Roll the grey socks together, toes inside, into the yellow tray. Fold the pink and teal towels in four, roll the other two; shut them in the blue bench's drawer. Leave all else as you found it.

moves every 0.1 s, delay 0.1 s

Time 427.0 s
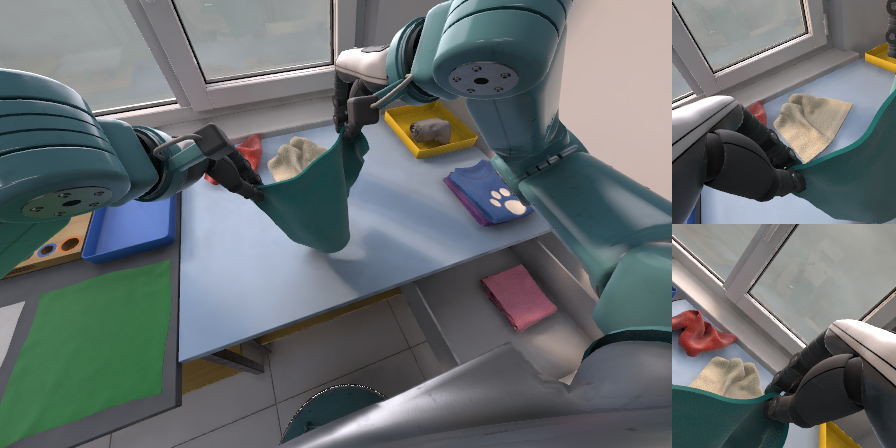C554 R502550329482596522461473588000t514537626i521552626m503550626e572557318 L467564311536592513529502404000t516461626i522447626m504449626e395554260 E480554

R496511488493499498500e500496502 L488487492501500516500e497465506
R496511488494499498500e499496502 L488487492501499515500e497462504
R496511489494500499500e498498501 L490488493501499514500e499464503
R497507493496500500500e499499501 L494492496501500509500e500477502
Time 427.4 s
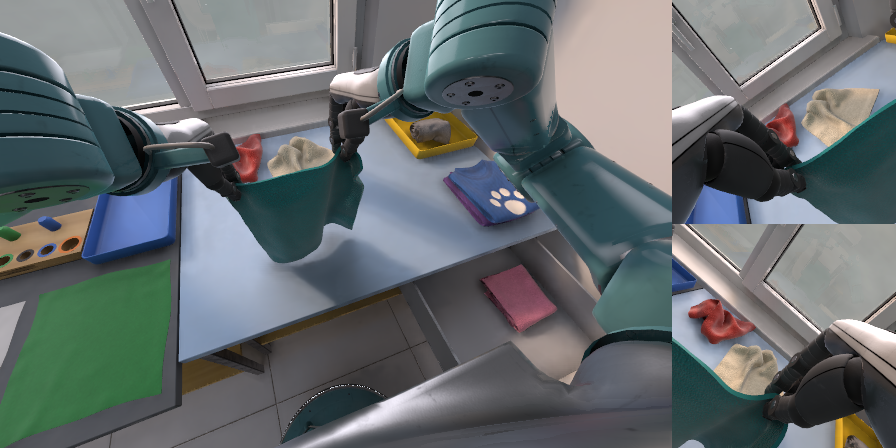C554 R501555323485598512460482590000t514537626i521552626m503550626e572555318 L462559308514598515528511405000t516461625i522447626m504449626e395541263 E480554

Re499500500
hold
hold
hold
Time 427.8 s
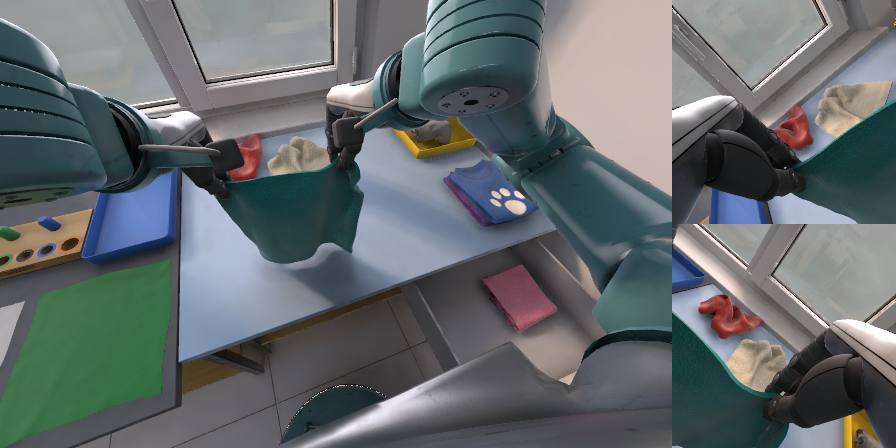C554 R500557321485598509460486590000t514537626i521552626m503550626e572555318 L460556307507598516528514405000t516461625i522447626m504449626e394535263 E480554

hold
hold
hold
hold
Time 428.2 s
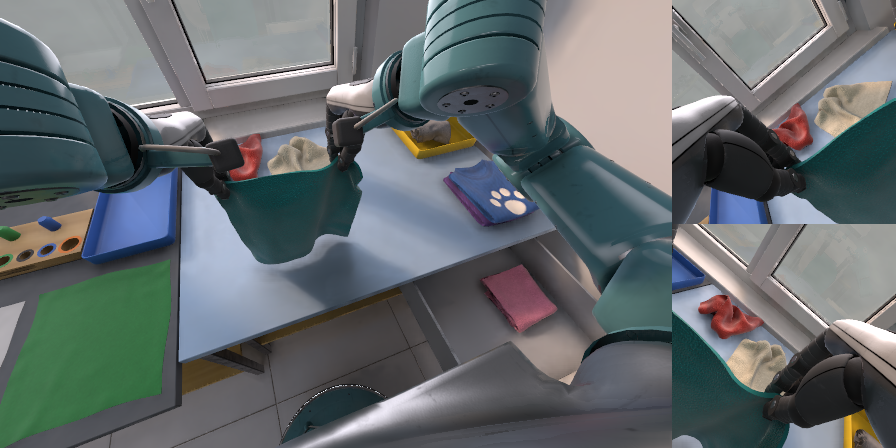C554 R500557322485598509460486590000t514537626i521552626m503550626e572555318 L460557307507598516528514405000t516461625i522447626m504449626e394535263 E480554

hold
hold
hold
hold
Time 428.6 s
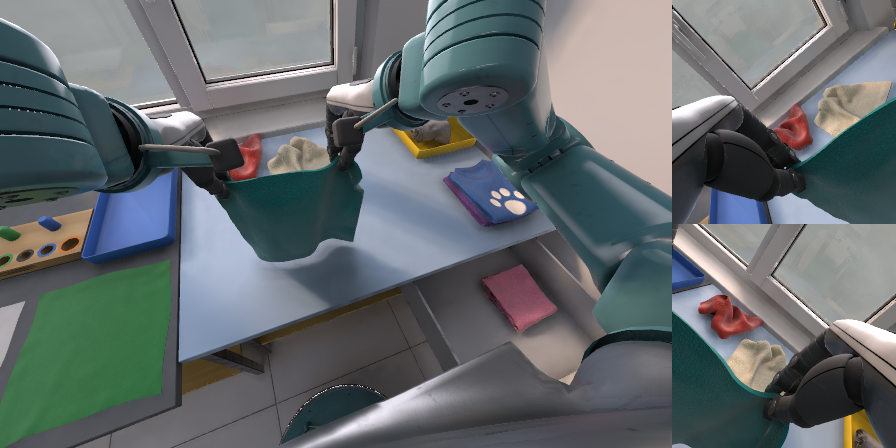C554 R500557322485598509460486590000t514537626i521552626m503550626e572555318 L460557307507598516528514405000t516461625i522447626m504449626e394535263 E480554

hold
hold
hold
hold
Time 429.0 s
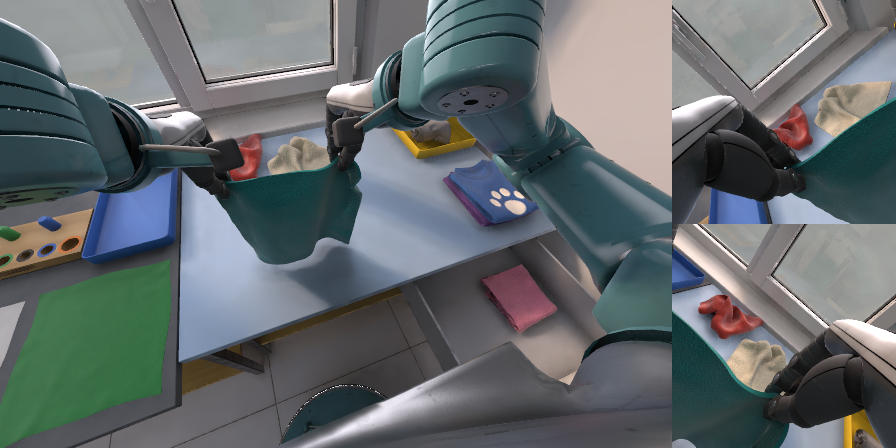C554 R500557322485598509460486590000t514537626i521552626m503550626e572555318 L460557307507598516527514405000t516461625i522447626m504449626e394535263 E480554

hold
hold
hold
hold
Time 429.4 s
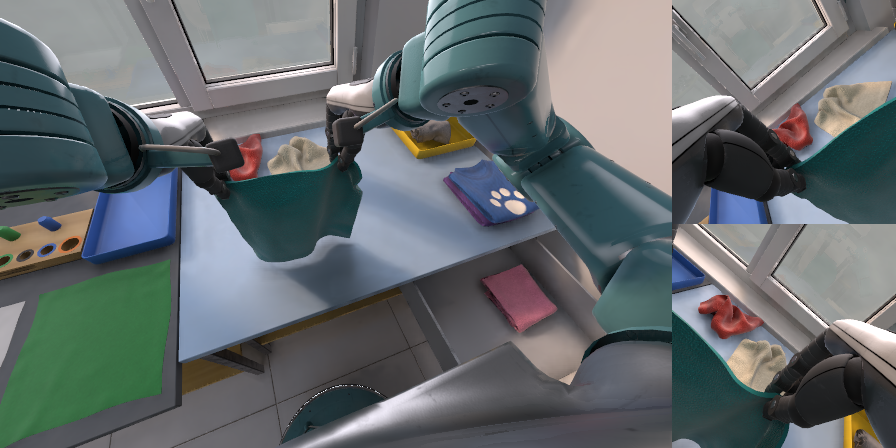C554 R500557322485598509460486590000t514537626i521552626m503550626e572555318 L460557307507598516527514405000t516461625i522447626m504449626e394535263 E480554

hold
hold
hold
hold
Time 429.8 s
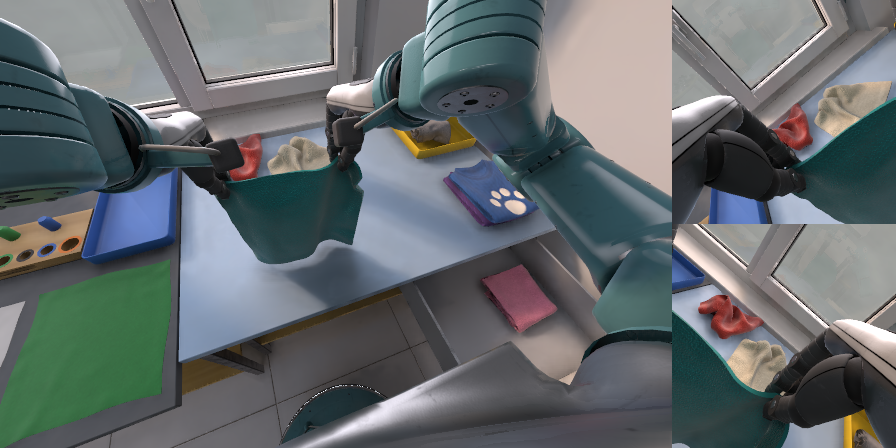C554 R500557322485598509460486590000t514537626i521552626m503550626e572555318 L460557307507598516527514405000t516461625i522447626m504449626e394535263 E480554

hold
hold
hold
hold
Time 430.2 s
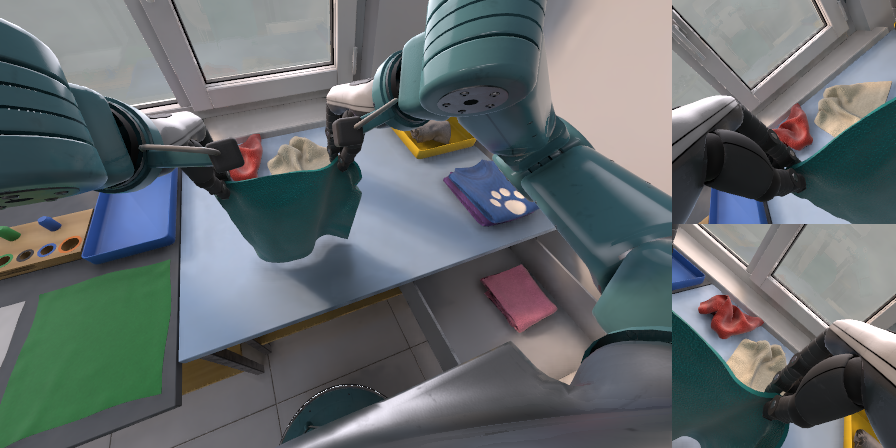C554 R500557322485598509460486590000t514537626i521552626m503550626e572555318 L460557307507598516527514405000t516461625i522447626m504449626e394535263 E480554

hold
hold
hold
hold
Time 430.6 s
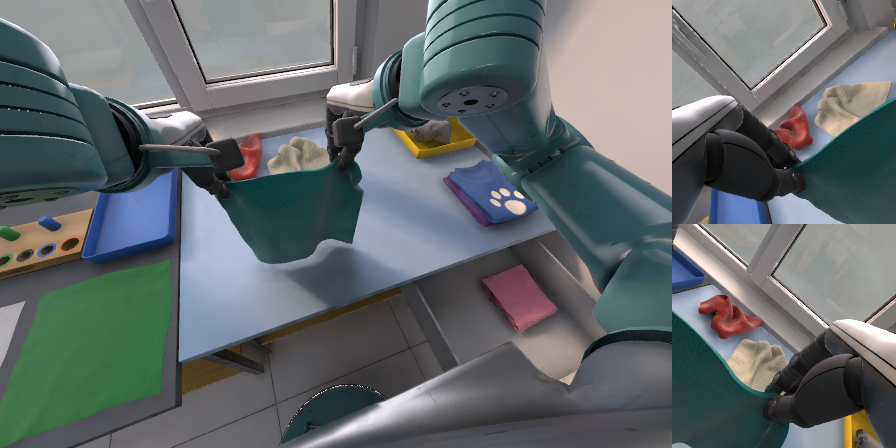C554 R500557322485598509460486590000t514537626i521552626m503550626e572555318 L460557307507598516527514405000t516461625i522447626m504449626e394535263 E480554

hold
hold
hold
hold
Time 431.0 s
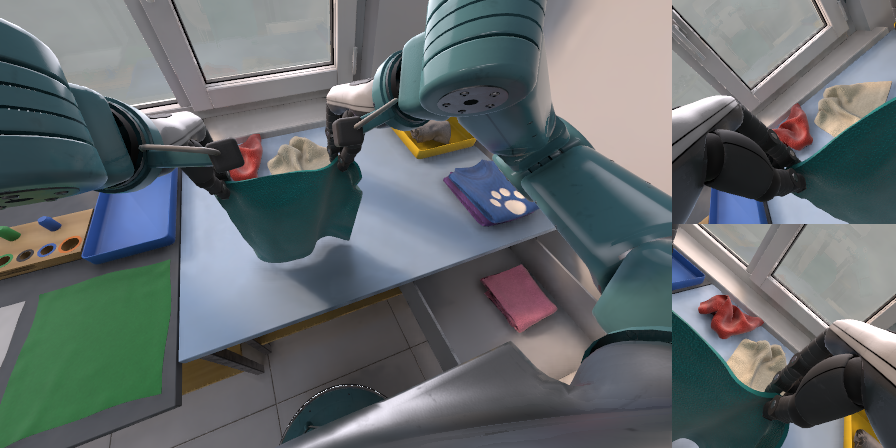C554 R500557322485598509460486590000t514537626i521552626m503550626e572555318 L460557307507598516527514405000t516461625i522447626m504449626e394535263 E480554

hold
hold
hold
hold
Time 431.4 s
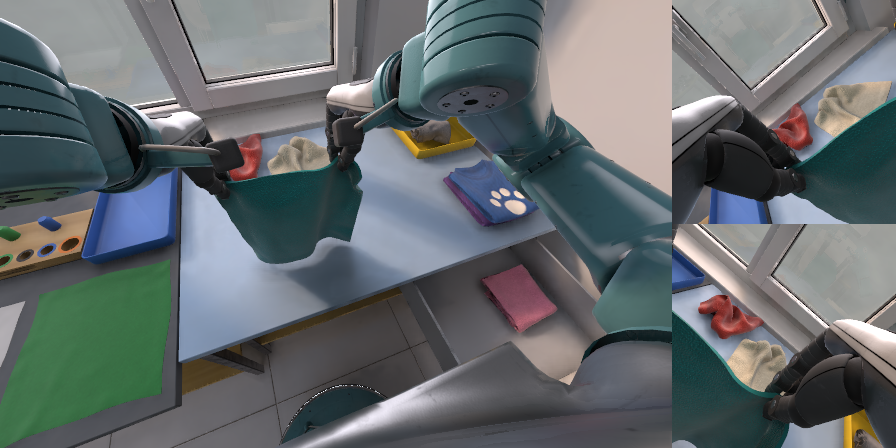C554 R500557322485598509460486590000t514537626i521552626m503550626e572555318 L460557307507598516527514405000t516461625i522447626m504449626e394535263 E480554

hold
hold
hold
hold
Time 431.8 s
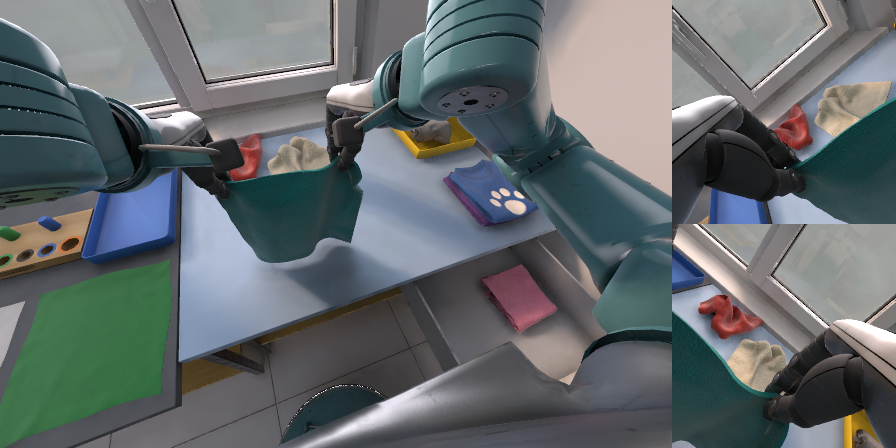C554 R500557322485598509460486590000t514537626i521552626m503550626e572555318 L460557307507598516527514405000t516461625i522447626m504449626e394535263 E480554

hold
hold
R501500500500499500500e504496500 L499500499
R502499500e507494500 L499499499500501500500e497493497
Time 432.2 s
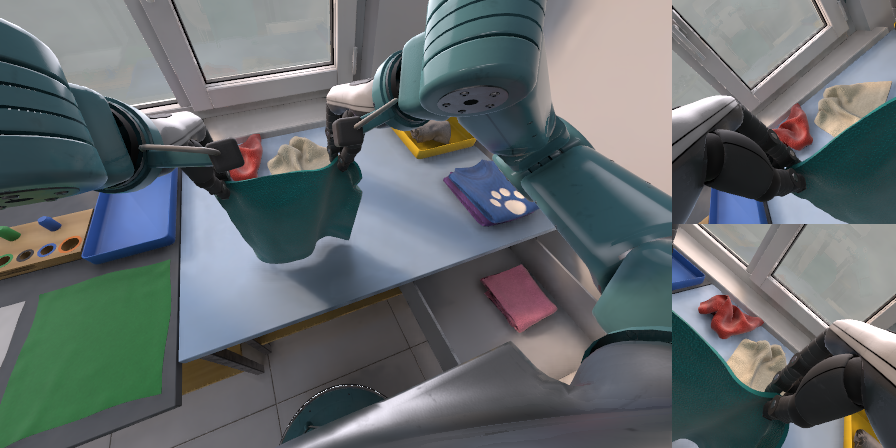C554 R500557322485598509460486590000t514537626i521552626m503550626e572555318 L460557307507598516527514405000t516461625i522447626m504449626e394535263 E480554

R502498501500499500500e509492500 L498499499e495489495
R502498501500498500500e509492500 L498499499500502500500e495490495
R502499501500498500500e509493500 L498499499e495492495
R502499501500498500500e508494499 L498499500500502500500e496492496
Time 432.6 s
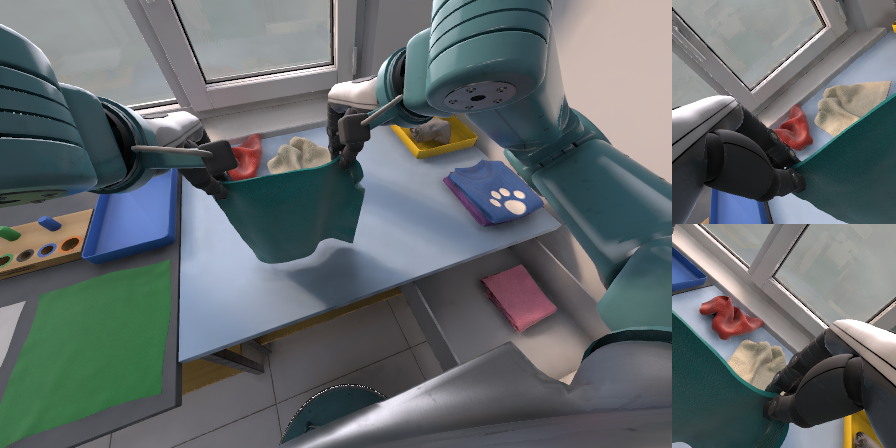C554 R501556322485598509458486590000t514537626i521552626m503550626e575552319 L459556307507598516526514404000t516461625i522447626m504449626e393532262 E480554

R501499500e505495499
hold
L500500500
hold
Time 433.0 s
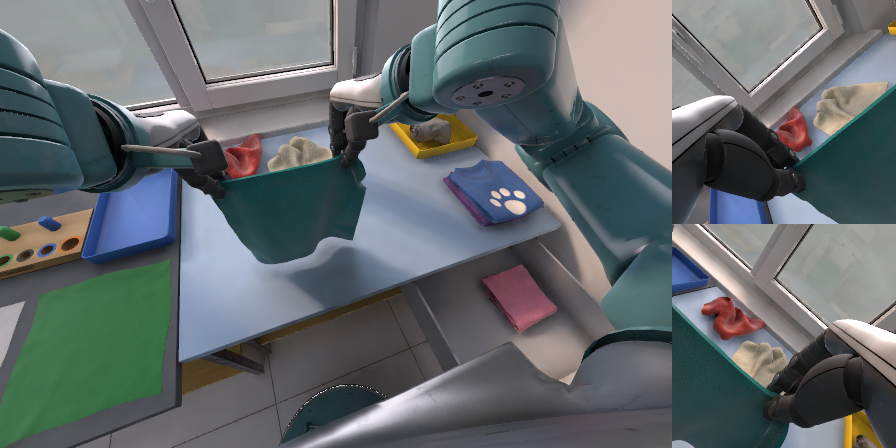C554 R501556322484598509457485589000t514537626i521552626m503550626e577550318 L459556307507598516524514404000t516461625i522447626m504449626e391530260 E480554

hold
hold
hold
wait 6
R501501496497500498500 L501501496496500500500
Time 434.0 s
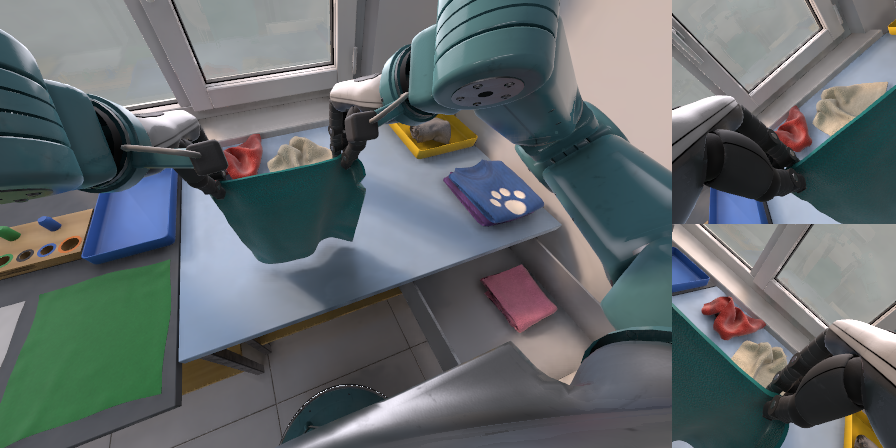C554 R501556322484598508457486589000t514537626i521552626m503550626e577550318 L459556306507598516524514404000t516461625i522447626m504449626e391530260 E480554

R502504494494500497500e500493502 L503503494493500499500e501493500
R500510499492500496500e505491500 L501510500492500498500e499492498
R497516508491500496500e508492499 L497516507491500497500e497500498
R494519516493500497500e508496499 L494520516493500498500
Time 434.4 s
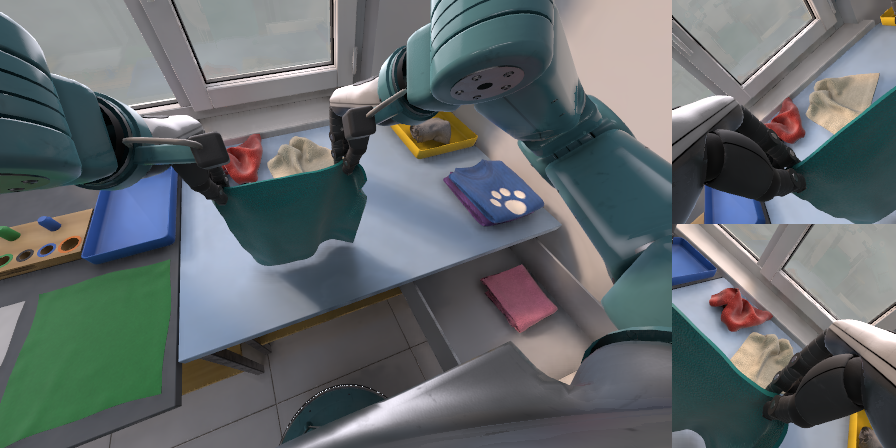C554 R501558320488599501456494590000t514537626i521552626m503550626e578548319 L459558305508599508524506403000t516461625i522447626m504449626e391528260 E480554

R493521521e505503498 L492521522496500499500
R492521523499500500500 L491520524
R492521524499500500500 L491521523499500500500
R491521524498500499500 L491521523499500500500
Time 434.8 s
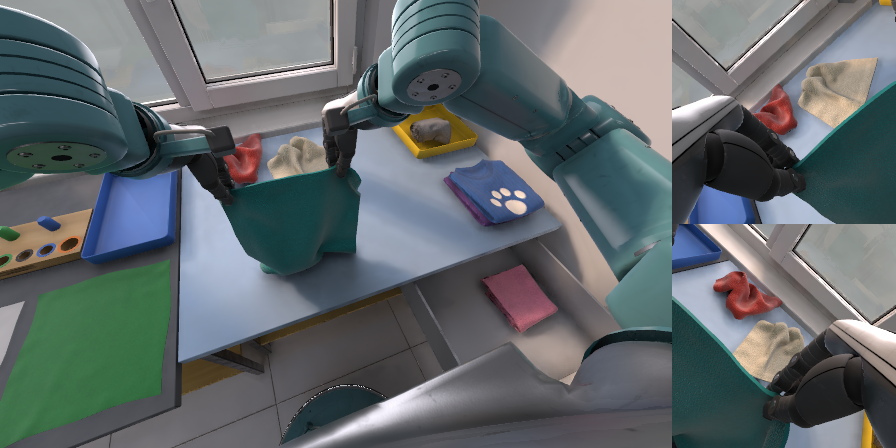C554 R499566328491599494456501590000t514537626i521552626m503550626e580549318 L456566313511599501524498403000t516461625i522447626m504449626e391532260 E480554

R491521524498500499500 L492521524498500499500
R491520524498500499500 L491521524498500499500
R491520524498500499500 L491520524497500499500
R491520524498500499500 L491520524497500499500
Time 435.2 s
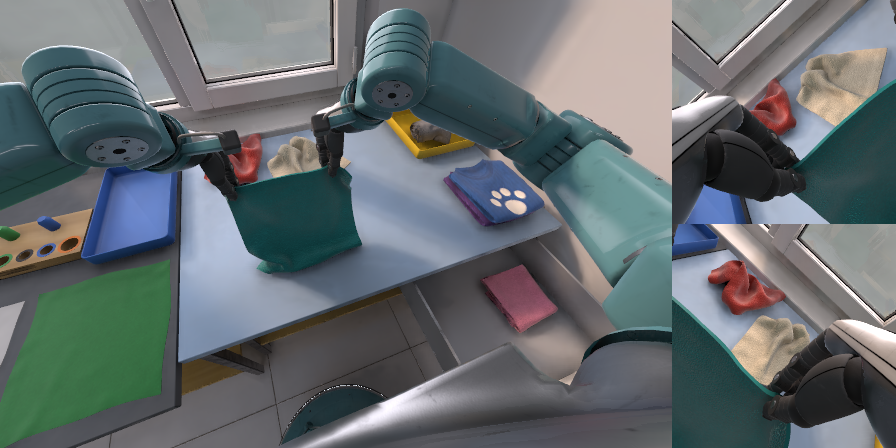C554 R495574337493599491456505590000t514537626i521552626m503550626e578553318 L453574321511599498524495403000t516461625i522447626m504449626e392538261 E480554

R491520524497500499500 L491520524497500499500
R491520525497500499500 L491520524497500499500
R491520525497500499500 L491520525497500499500
R491520524497501498500 L491520525497499499500
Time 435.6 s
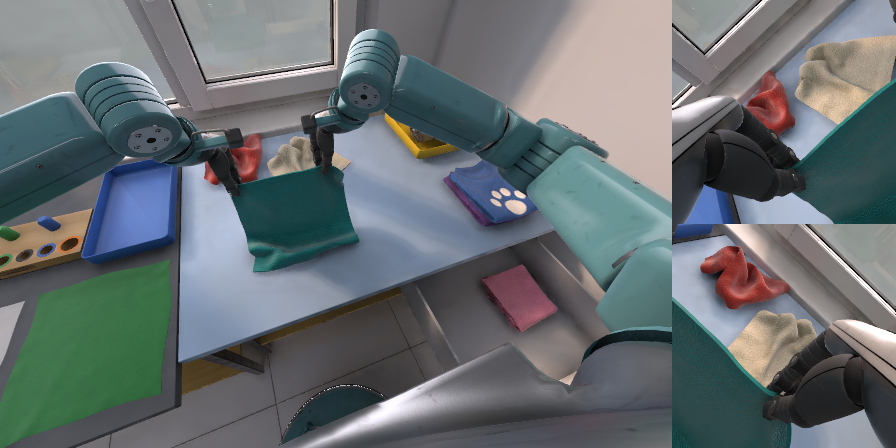C554 R491584348495599486456510589000t514537626i521552626m503550626e573556318 L449584333513599492524489404000t516461625i522447626m504449626e395542263 E480554

R491520524497501498500 L491520525497499499500
R491519525496500498500 L491520525496500499500
R491519525496500498500 L491520525495500499500
R491519525496500498500 L491519525495500499500
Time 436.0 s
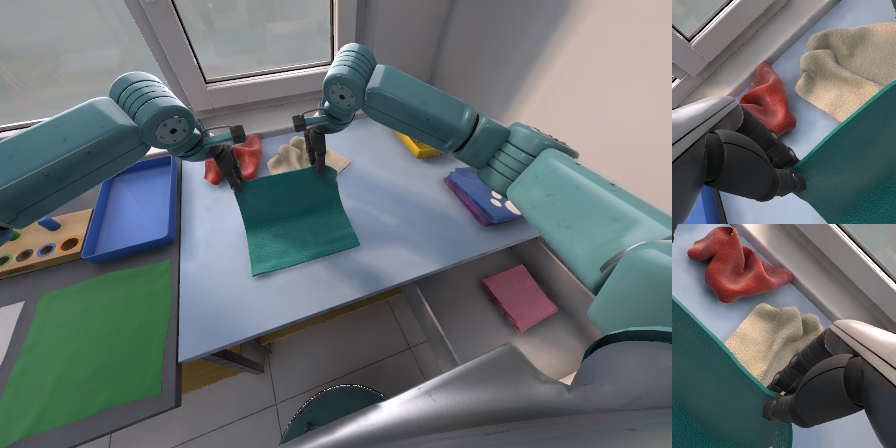C554 R488591357498598481457516589000t514537626i521552626m503550626e565557319 L445591342514598487525484404000t516461625i522447626m504449626e401545267 E480554

R491519524495500498500 L491518524495500499500
R492516520496500498500 L493515520496500499500
R494511515498500499500 L495512515498500499500
R497505508 L497506508
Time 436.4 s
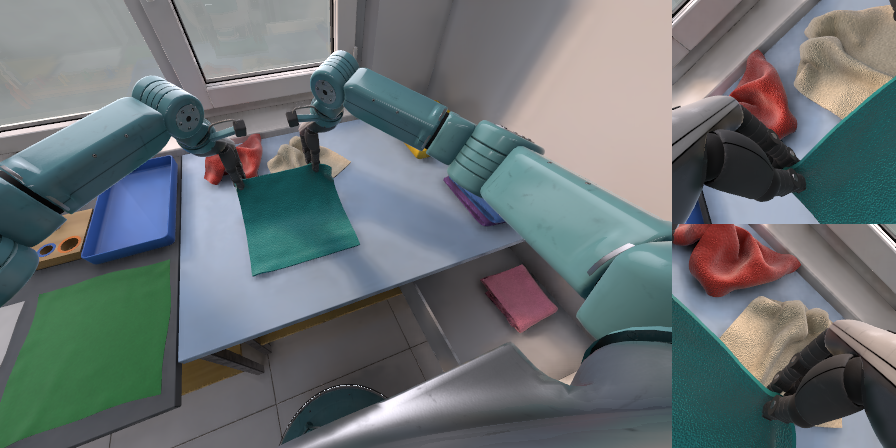C554 R484600368502596473457525587000t514537626i521552626m503550626e554556319 L442600353516596478524475406000t516461625i522447626m504449626e411547273 E480554

R499502502500500500500
hold
hold
hold
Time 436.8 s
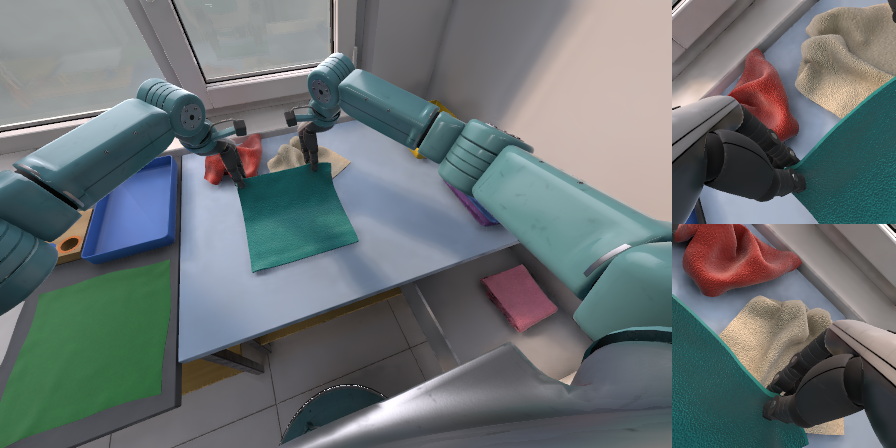C554 R483601370502596472457526587000t514537626i521552626m503550626e551556320 L441601355517596478523474406000t516461626i522447626m504449626e413547274 E480554

hold
hold
R502496495503501501500 L502497495502500501500
R505493488506501503500 L504493489506501502500
R508489480509501504500 L507488481511501503500
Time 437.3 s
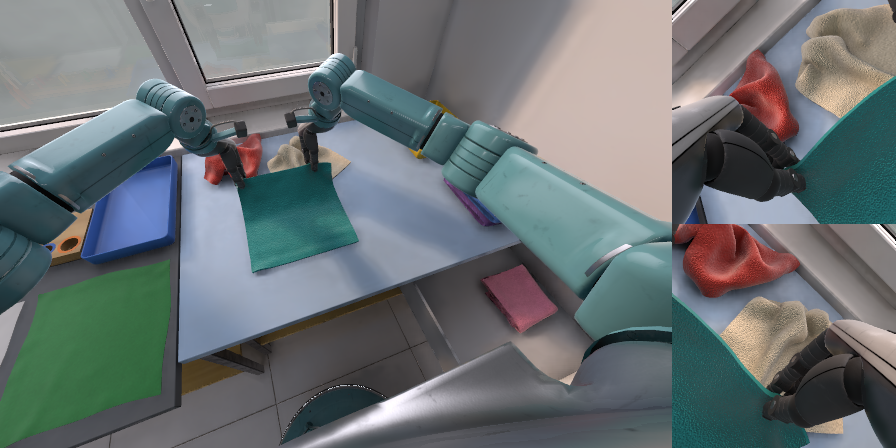C554 R484600369501597475458523588000t514537626i521552626m503550626e553557319 L442601353516597480524477406000t516461625i522447626m504449626e412547273 E480554

R509487475511502505500 L509486475514502503500e466499479
R510489471513501506500 L510489472515501503500
R511493470515500507500 L510493471515501503500
R510496470515500507500 L511497470515501504500
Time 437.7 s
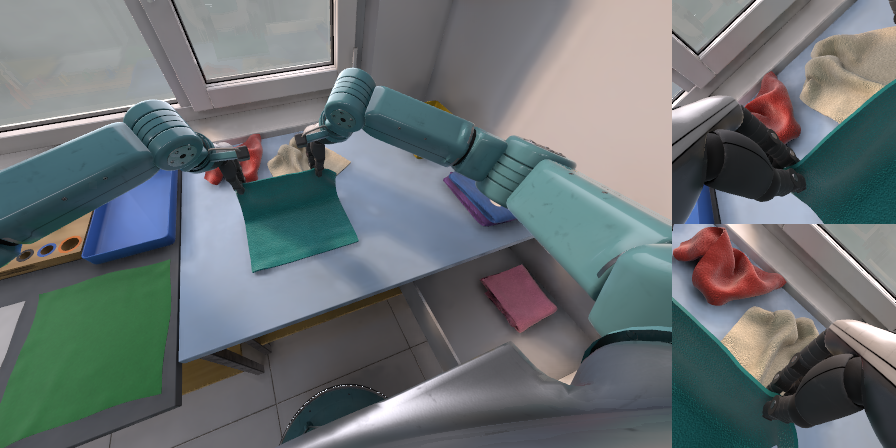C554 R487596359493599493458503591000t514537626i521552626m503550626e568561317 L445596344510599501523498403000t516461625i522447626m504449626e398548265 E480554

R510498470515500507500 L510499470516500504500
R510502471515500507500 L510503471516500503500
R509506472515500507500 L509507473516500503500e490515484
R509510473515500507500 L509510474516500504500
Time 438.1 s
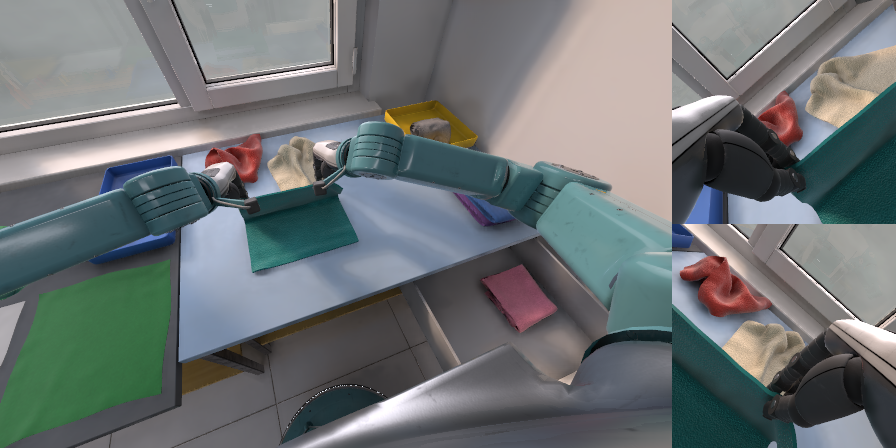C554 R491596349483598514459481589000t514538626i521552626m503550626e581567311 L448596334506598521522520404000t516460625i522447626m504449626e391553257 E480554

R509512473515499507500 L509511473516500504500
R509514473515500507500e520516477 L509513473516500504500
R509516474514500507500e517516476 L509516475515500503500
R508519476513500506500e515518475 L508520477513500503500
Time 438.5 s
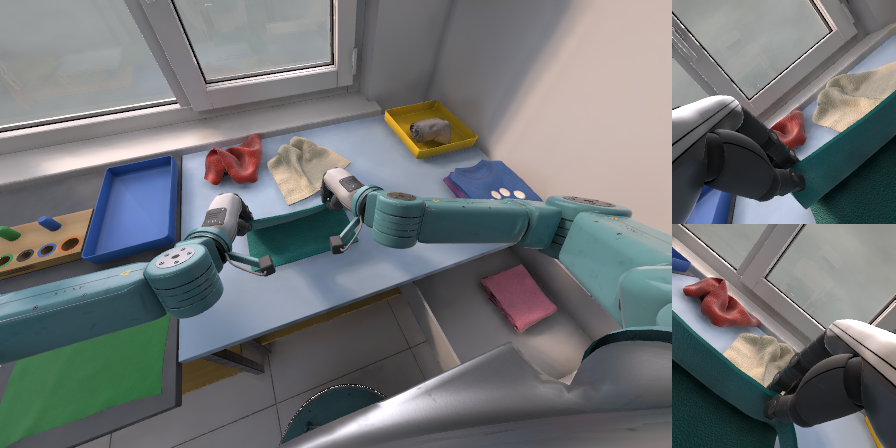C554 R495601337472589537463455581000t514538626i521552626m503550626e590574302 L452601322500589546520545413000t516460625i522447626m504449626e389562250 E480554

R508522477511500505500e512518475 L507522478512500503500
R507523478510500504500e510515477 L507522478510500503500
R507522479508500504500 L508522479508501502500
R506518484506500502500 L506518484506500501500
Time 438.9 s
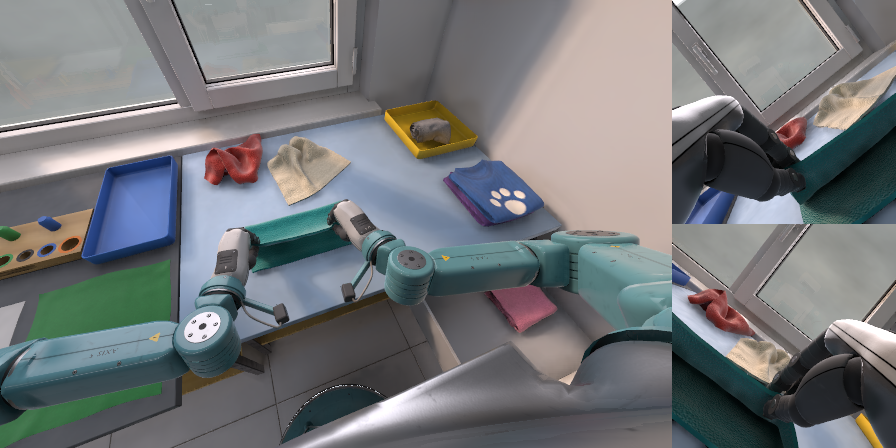C554 R497608328466581549466442574000t514538626i521553626m503550627e596581292 L455608314497581559518558421000t516460625i522447626m504449626e391573245 E480554

R504513488503500501500 L504514489503500501500
R502507494 L502507494
hold
L500500500
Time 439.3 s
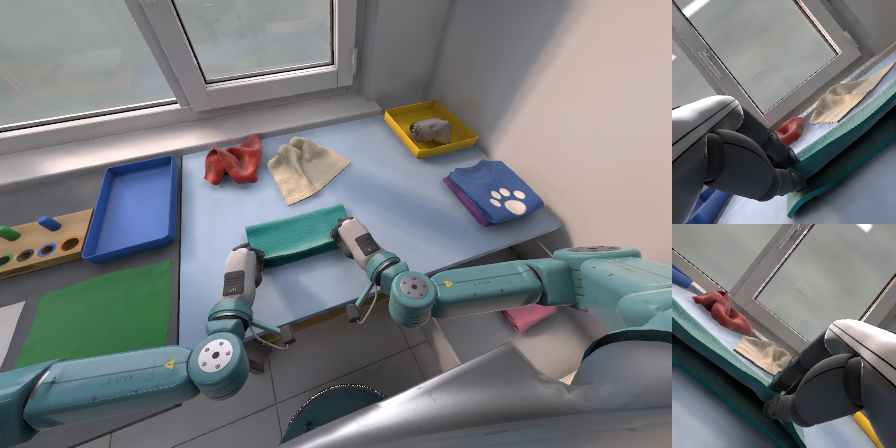C554 R499614323464577553468437571000t514538626i521553626m503550627e597584286 L457614309496577563517563424000t516460625i522447626m504449626e393578241 E480554

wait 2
R500499498t503516495i499490497m501495497 L500499498t500485495i499511496m500505497
R501499496t502506497i500498498m501503498 L501499497t500495497i499502498m500497498
R501499495t502495499i500508499m501512500 L501499496t499506499i499490500m500489500
R502499496t501491499i500513500m501512500 L502499496t499511499i499489500m501488500
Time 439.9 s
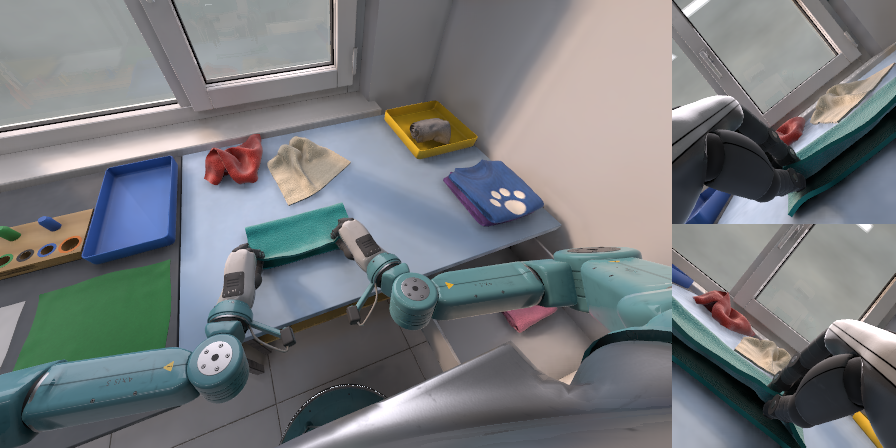C554 R500614322465577553468437571000t514538625i521554626m504553626e598584286 L457614308496578563517563424000t516460625i522446626m504447625e393578241 E480554

R502499496t501490499i500512499m500511499 L502499496t500512500i499489499m500489500e500500502
R501499496t500494500i500506500m500505499 L502499495t500507500i500495499m500495499e500500502
R501499496i500501500m500501500 L501499496t500502500i500499499
R502499496 L501499496
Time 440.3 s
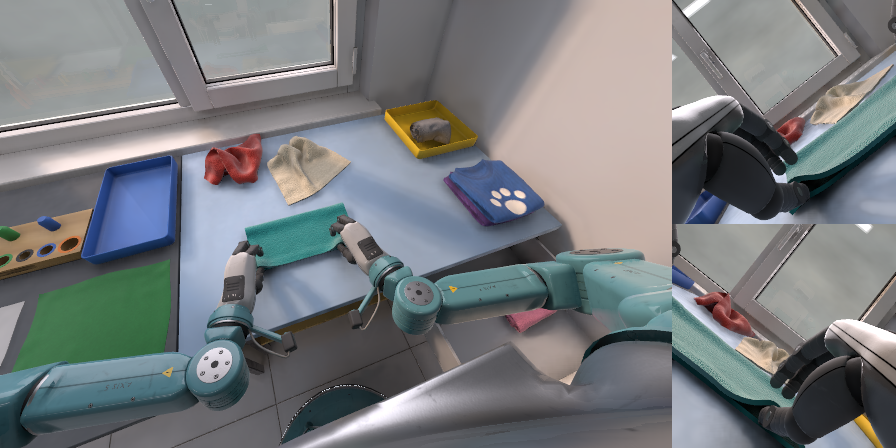C554 R500613320464577553468437571021t515529624i521565625m504565625e598584285 L458613306496578563517563424021t515471624i521435625m504435625e393578241 E480554

R502499496i500499500 L502499496
R501499496 L502499495
R501499495 L501499495
R501498496 L501499496
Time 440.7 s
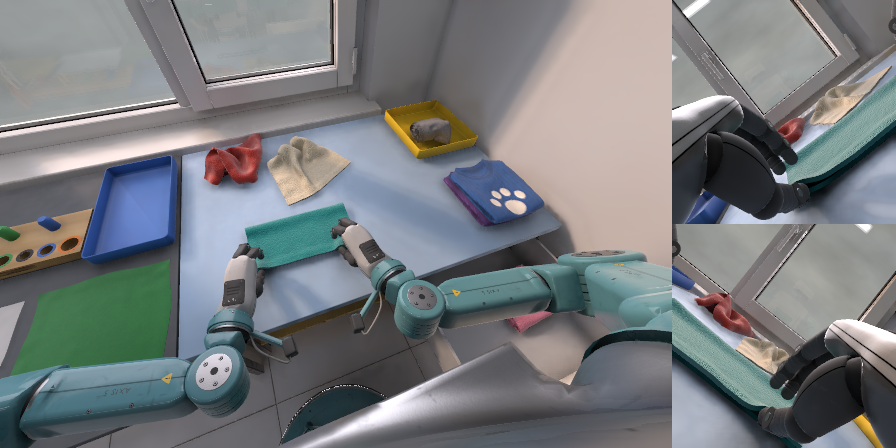C554 R501613319465577553468437571021t515529624i521565625m504564626e599584284 L459613304496578563517563424021t515471624i521435625m504435625e393579241 E480554

R501499498
hold
hold
R503499498 L499499496
R506497496 L498497493
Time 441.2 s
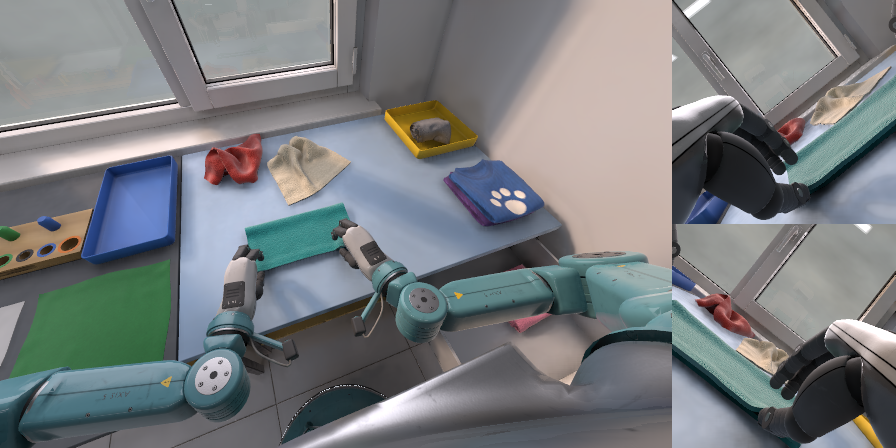C554 R501612318465577553468437571021t515529624i521565625m504564626e599585284 L459612304496578563517563424021t515471624i521435625m504435625e394579240 E480554

R508497495 L497497491
R507497495 L497497492
R505499497 L498498495
hold
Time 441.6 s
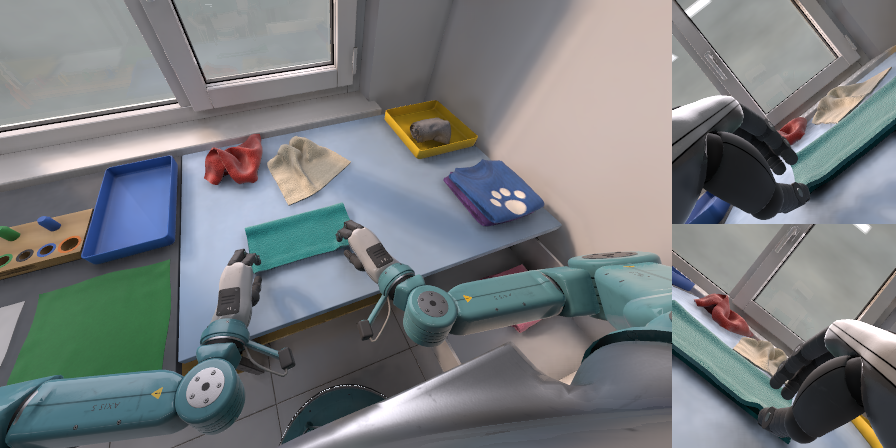C554 R504611316465577553468437571021t515529624i521565625m504564626e602583283 L458611300496578563517563424021t515471624i521435625m504435625e392579238 E480554

R500500500
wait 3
R500499500
R500495500e502500490 L500495500e502507482
R500487500501500500500e503498476 L500487500501500500500e506511462
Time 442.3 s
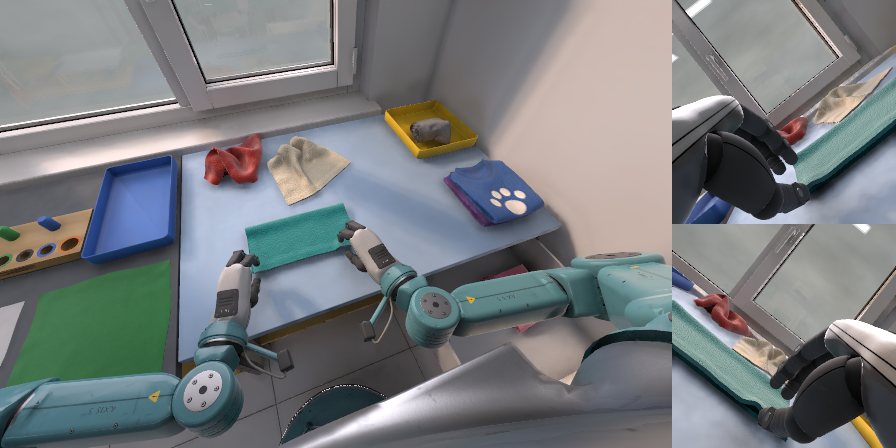C554 R504611316465577553468437571021t515529624i521565625m504564626e602583283 L458611300496578563517563424021t515471624i521435625m504435625e392579238 E480554

R500479499e503495468 L500479499e511508453
R500474499e502492467 L500474499e514503456
R500472500e500492469 L499472500e516499461
R500475500e498490473 L499476500e515495469
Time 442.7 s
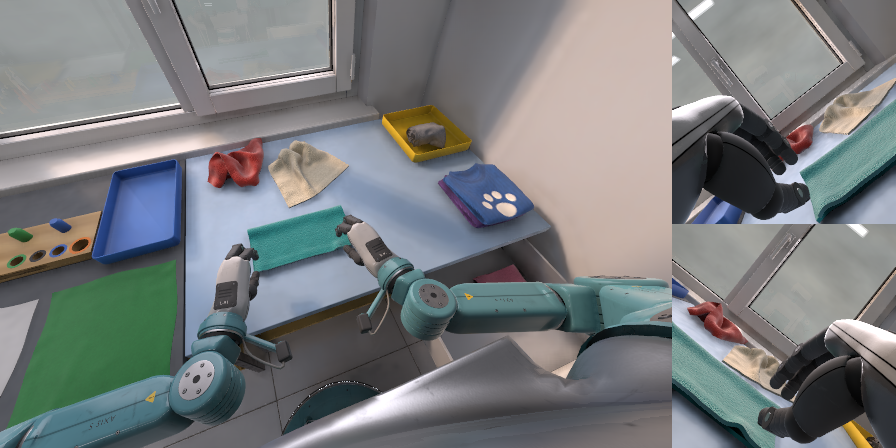C554 R503610319464577553468436570020t515529624i521565625m504564626e602588275 L456610303496577563517563424021t515471624i521435625m504435625e395589225 E480554

R500478500e498489476 L500479500e515492474
R500480500e496489476 L500480500e517492476
R500481500e495489476 L500480500e518492476
R500481500e493491472 L500480500e522493474
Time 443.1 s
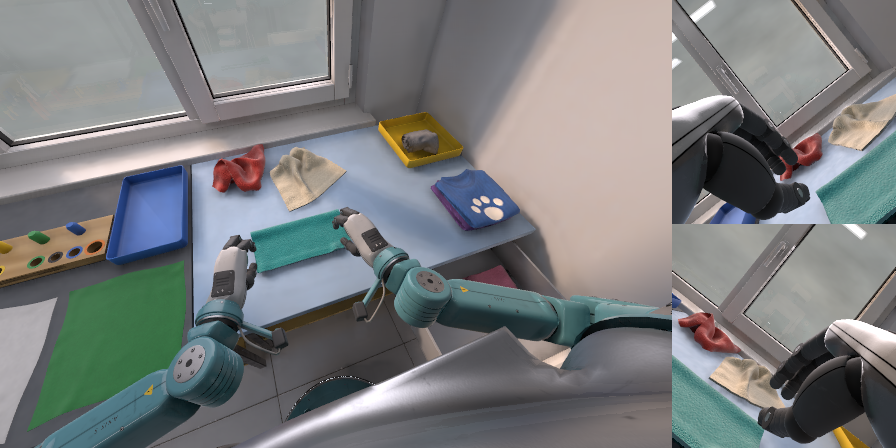C554 R502609323464577553468437570020t515529624i521565625m504564626e599593268 L455609308496577563517563424021t515471624i521435625m504435625e400595217 E480554

R500483500e490492468 L500483500e526494472
R500490500500500500500e488495466 L500490499e529497472
Re489501473 L500498500500500500500e525502478
Le514504489
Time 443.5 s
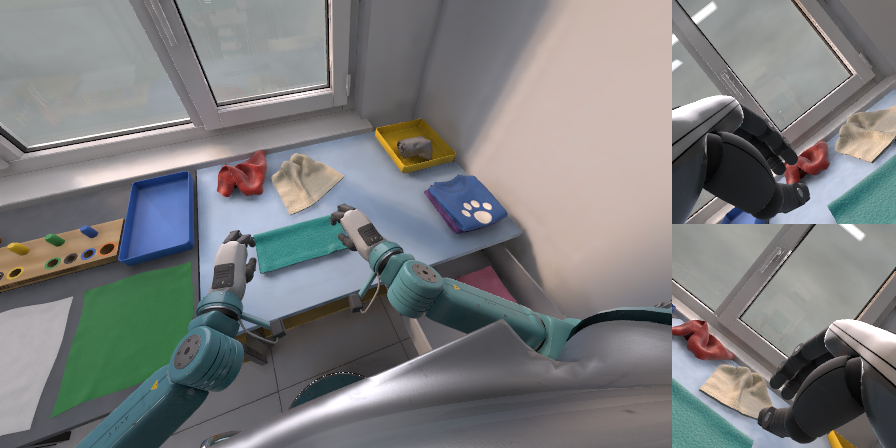C554 R500611327464577553468437570020t515529624i521565625m504564626e594599260 L453611311497577564517563424021t515471624i521435625m504435625e409602210 E480554

R500500501
L500498500
hold
Rt500499500i500501500m500502500
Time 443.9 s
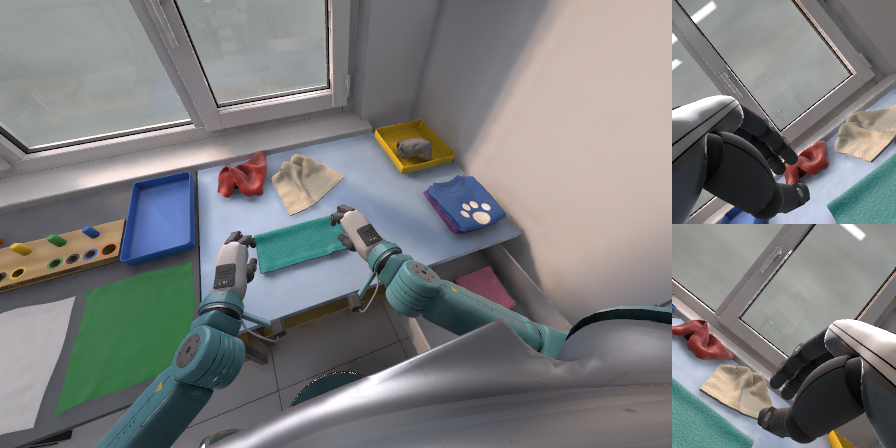C554 R500612327464577553468437570020t515529624i521565625m504564626e593600256 L453612311497577563517563424021t515471624i521435625m504435625e412603207 E480554

R498501501499497499500t500493500i500507500m500507500 L499500499
R496502502498494497500t500488500i500512500m500513500 L497500498
R494502504497491495500t500484500i500516500m500515500 L495499498
R491503505496487493500t500487500i500512500m500513500 L494499497
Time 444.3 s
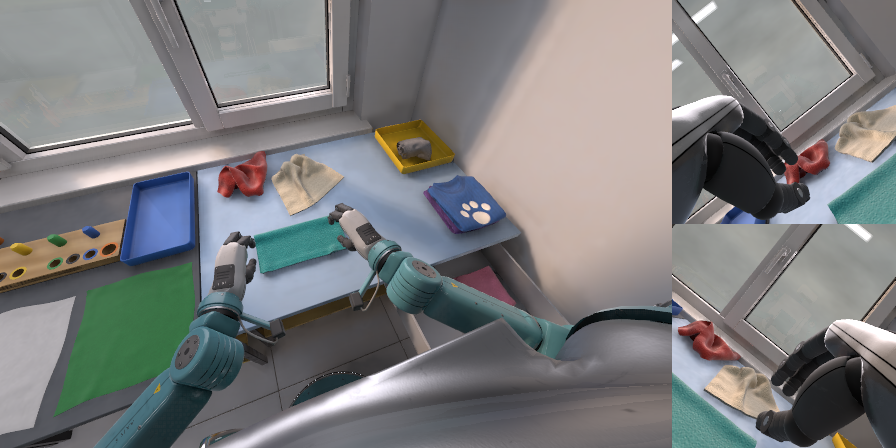C554 R499613328464578551464438570033t515523625i521571626m504571626e594599260 L453612311497577563517563424021t515471624i521435625m504435625e412603206 E480554

R490504506496485492500i500507500 L493500496
R490504506496485492500t500497500 L493500496
R490504506496485492500 L492499496
R490504506495485492500 L492499496
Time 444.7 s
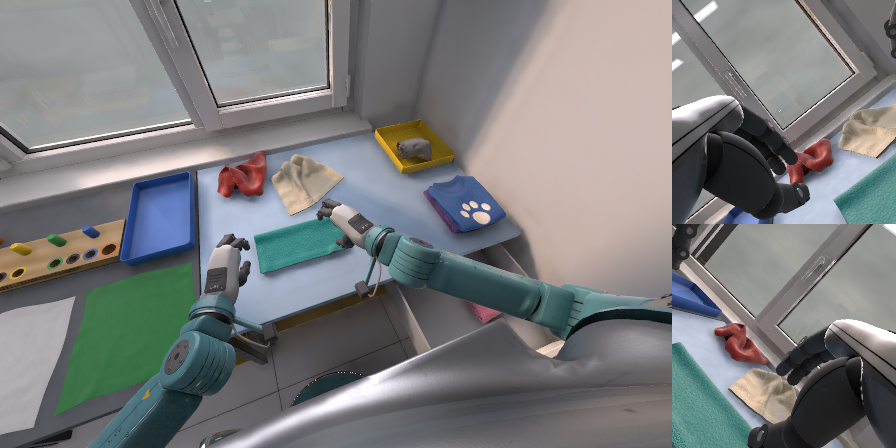C554 R495615329464585539444447564058t515510625i521583626m504583626e597593275 L450612310497577563517563424021t515471624i521435625m504435625e409602204 E480554

R490505507495485492500 L493500496
R490504506495485493500 L493500495
R490504506496485493500 L492500495500499500500
R489504506496485492500 L492499496
